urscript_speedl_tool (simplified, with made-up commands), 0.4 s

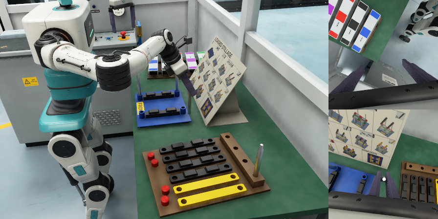R 92 543 964, 44 89 13, 28 0 -96, 15. L -256 466 1617, 0 100 0, -74 0 -68, 128. Base. Camera 1539, -2 55 84, 100 4 0

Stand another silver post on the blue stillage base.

right: speedl(in_tool([-0.002, -0.011, -0.002, 0.00, 0.00, 0.00]), a=5)
right: rq_move(255)
left: speedl(in_tool([0.000, 0.000, 0.000, 0.00, 0.00, 0.00]), a=5)
left: rq_move(0)
set_base([0.000, 0.000, 0.000])
